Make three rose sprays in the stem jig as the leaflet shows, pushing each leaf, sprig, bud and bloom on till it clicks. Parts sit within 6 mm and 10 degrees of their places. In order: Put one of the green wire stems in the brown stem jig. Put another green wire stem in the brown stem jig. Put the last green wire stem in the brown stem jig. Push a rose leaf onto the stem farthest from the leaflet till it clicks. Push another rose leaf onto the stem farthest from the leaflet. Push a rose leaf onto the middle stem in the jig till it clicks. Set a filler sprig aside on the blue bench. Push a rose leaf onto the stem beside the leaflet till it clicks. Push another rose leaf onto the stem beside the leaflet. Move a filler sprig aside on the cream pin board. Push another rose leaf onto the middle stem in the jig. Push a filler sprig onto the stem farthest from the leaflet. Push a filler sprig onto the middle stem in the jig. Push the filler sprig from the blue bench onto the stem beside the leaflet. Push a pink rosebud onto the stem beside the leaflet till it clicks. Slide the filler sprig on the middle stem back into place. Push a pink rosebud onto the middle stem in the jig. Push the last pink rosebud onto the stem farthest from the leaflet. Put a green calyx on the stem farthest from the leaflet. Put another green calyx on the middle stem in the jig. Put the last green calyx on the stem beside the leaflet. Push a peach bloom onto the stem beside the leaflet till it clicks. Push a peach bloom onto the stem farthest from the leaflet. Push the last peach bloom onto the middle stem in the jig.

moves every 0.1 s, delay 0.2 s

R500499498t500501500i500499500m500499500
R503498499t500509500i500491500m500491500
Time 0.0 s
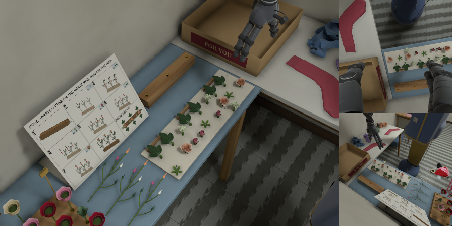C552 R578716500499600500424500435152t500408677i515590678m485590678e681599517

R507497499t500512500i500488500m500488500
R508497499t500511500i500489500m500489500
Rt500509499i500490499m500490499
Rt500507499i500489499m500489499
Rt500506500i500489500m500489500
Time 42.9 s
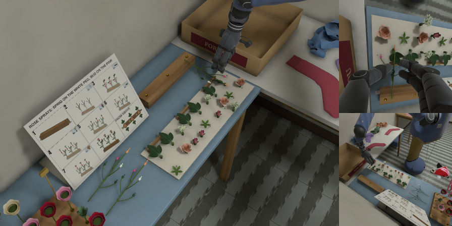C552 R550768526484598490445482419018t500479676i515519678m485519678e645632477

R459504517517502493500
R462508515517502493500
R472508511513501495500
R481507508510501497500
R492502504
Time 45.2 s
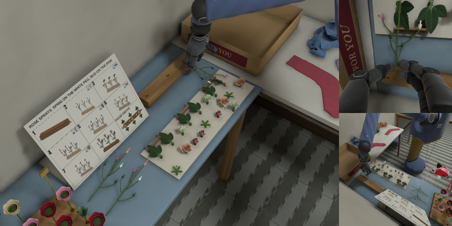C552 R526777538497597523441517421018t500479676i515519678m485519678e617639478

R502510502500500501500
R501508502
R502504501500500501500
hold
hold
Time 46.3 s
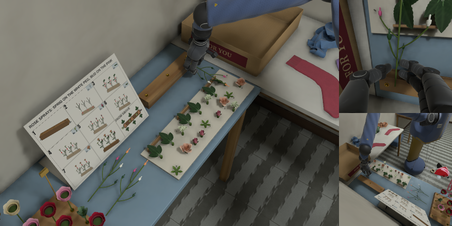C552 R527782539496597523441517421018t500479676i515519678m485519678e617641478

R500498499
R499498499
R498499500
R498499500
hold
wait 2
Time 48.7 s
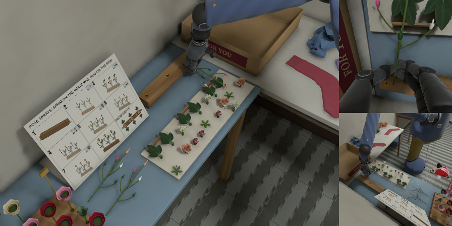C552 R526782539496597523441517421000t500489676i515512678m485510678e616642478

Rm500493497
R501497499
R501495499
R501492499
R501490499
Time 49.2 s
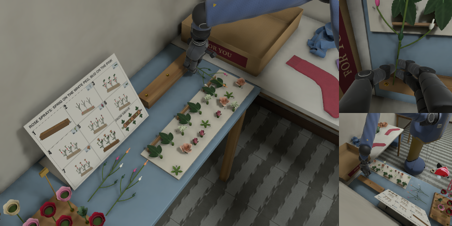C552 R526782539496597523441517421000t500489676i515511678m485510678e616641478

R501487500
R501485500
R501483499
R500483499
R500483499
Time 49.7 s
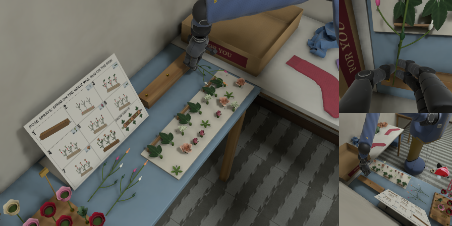C552 R526777539496597524441517421000t500489676i515511678m485510677e618638477

R501483500
R501482500
R501483499
R501483499
R501484499
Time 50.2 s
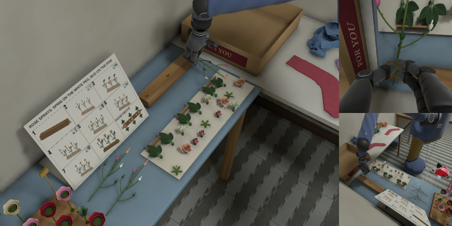C552 R526768539496597524441517421000t500489676i515511678m485510677e620634476

R501487499
R501490499
hold
R501497500
hold
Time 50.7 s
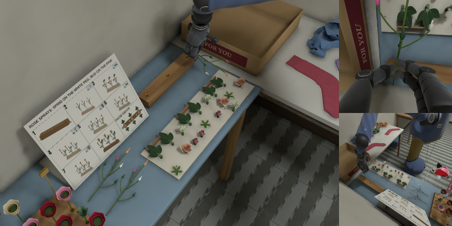C552 R526762539496597524441517421000t500489676i515511678m485510677e621632475

hold
hold
R498498491500498500500
R495499482499496500500
R492499471498493500500
R488499461496491500500
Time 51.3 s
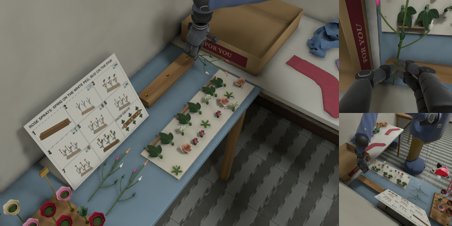C552 R525763536495597523443516419000t500489676i515511678m485510677e621631475

R486497456496489500500
R486496455496489499500
R486494455496488499500
R486493455495487499500
R486492456495486498500
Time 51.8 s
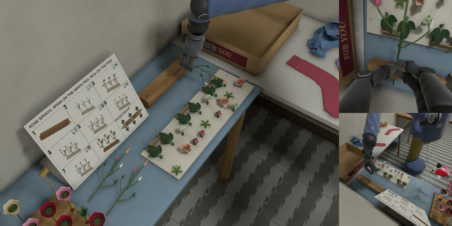C552 R519762516493598517458513410000t500490676i515511678m485510677e621629474

R487491457495487498500
R486491457495488498500
R486490458495489499500e489506501
R487490458496489498500t500506498i500492497m500493497e488507501
R487489457496490498500
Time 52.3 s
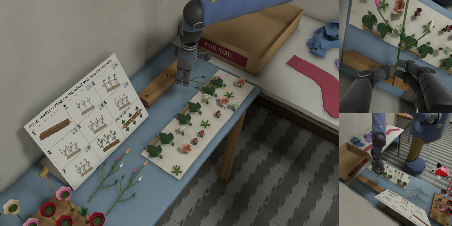C552 R511758491493600507482506402000t500490676i515511678m485510677e618628473

R487489457497490498500
R487489457497490498500
R487490458496489498500
R487491458496489498500
R486492457497489497500
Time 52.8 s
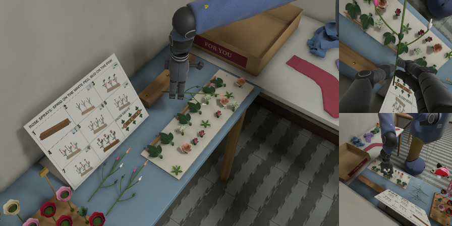C552 R504753471496600502499502400000t500489676i515511677m485510677e611628472

R486492457497490497500
R486493456497489497500
R486493456497488497500
R487495456497487497500
R486497457496487497500e467513494
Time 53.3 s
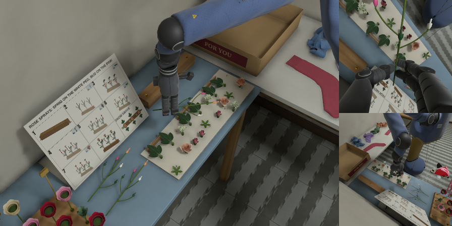C552 R496750446502600496522496402000t500489676i515511677m485510677e598631469

R487499459497488497500e467515494
R488500462498490497500
R489501463498490497500
R489502463498491497500
R489504464498491498500e468485476
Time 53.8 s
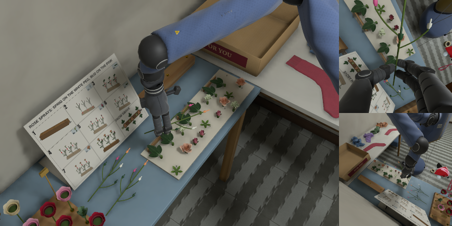C552 R490750425509599494541491409000t500489676i515511677m485510677e582634464

R489506463498491498500e467477469
R489507462498491498500e466482469
R488510461498491497500
R487513461498490497500
R487517461498489497500
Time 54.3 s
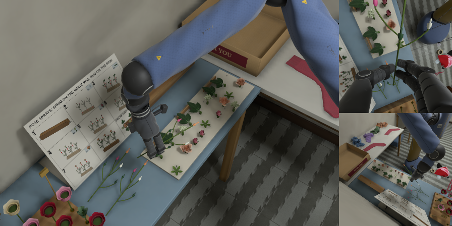C552 R484754407515599494554487417000t500489676i515510677m485510677e565625448

R487518461498488497500
R487520461498488497500
R488521463499489498500
R489524465499490498500
R489525466499490498500
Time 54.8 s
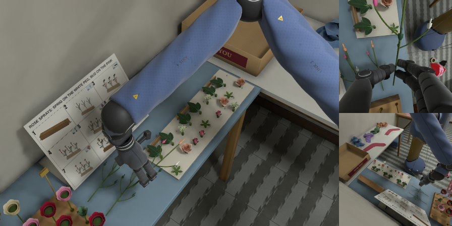C552 R477766384524597497570480431000t500489676i515510677m485510677e545624428

R490526469499490498500
R491524474500491498500
R496520484500494499500
R499515493
R501513499
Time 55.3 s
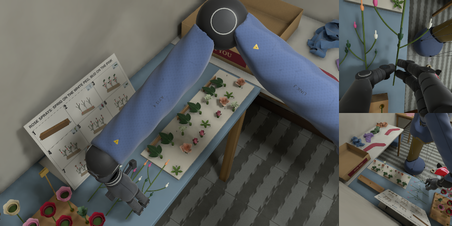C552 R473779370530596501579476444000t500489676i515510677m485510677e529629410

R501511500
R501509500
R501506499
R501502499
hold
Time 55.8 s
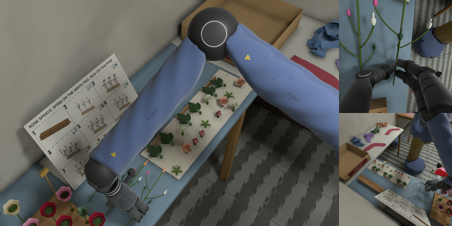C552 R472785369529596501579476444000t500489676i515510677m485510677e527633409

hold
hold
R501499500
hold
hold
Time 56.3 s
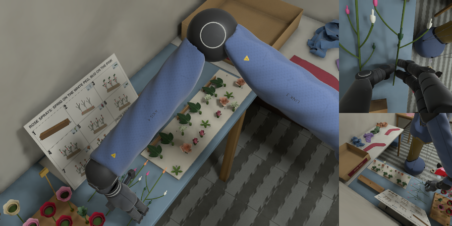C552 R472786369529596501579477444000t500489676i515510677m485510677e527633409

hold
hold
hold
R502498499
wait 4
R501500500
R501502500
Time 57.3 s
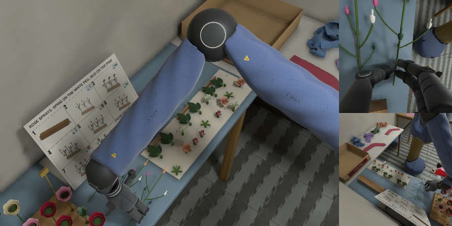C552 R473786369529596501579477444000t500489676i515510677m485510677e527633410

R501503500
R501503500
R502502500
hold
hold
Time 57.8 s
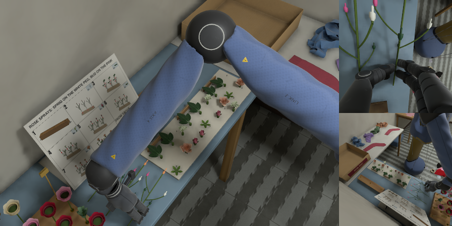C552 R472788369529596501579477444000t500489676i515510677m485510677e527634409

R501498500
hold
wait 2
Rt500504499i500497499m500496499
Rt500501500i500499500m500499500
Rt500498500i500502500m500502500
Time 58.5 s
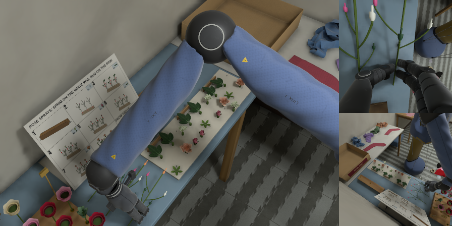C552 R472788370529596501579477444000t500489676i515511677m485510678e527634409

Rt500497500i500503500m500503500
Rt500496499i500504499m500504499
Rt500491500i500508500m500508500
Rt500486500i500512500m500512500
Ri500510501
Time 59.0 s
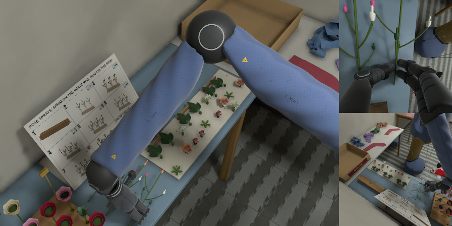C552 R473788370529596501579477444006t500485676i515514677m485513677e527634409

Rt500489501
Rt500491501m500503500
hold
Rt500493502i500501500
Rt500493502
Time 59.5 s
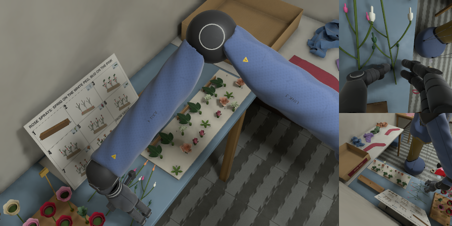C552 R473788369529596501579477444029t500473675i515525678m485525678e527634409

hold
hold
Rt500494503
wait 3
R501500500t500493502
hold
R501499500
hold
Rt500494502
R502500500t500495502
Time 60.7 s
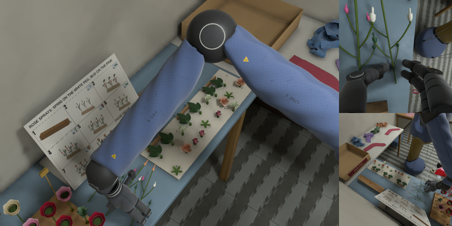C552 R472787369528596501580477444032t500471677i515525678m485525678e527634409

hold
Rt500496501
R502498500
R502495500t500497501
R501488500
R501480499t500502499
R501475499t500504498
R501475499t500504498
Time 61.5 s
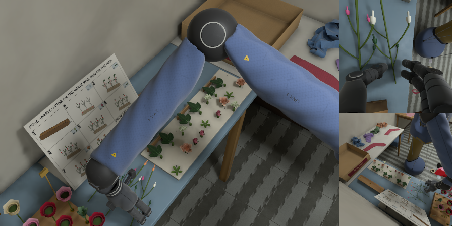C552 R472784370529596501579477444035t500468678i515525678m485525678e529631410

R501476499t500503499
R501476499
R501478499
R501483500
R501489500500500499500
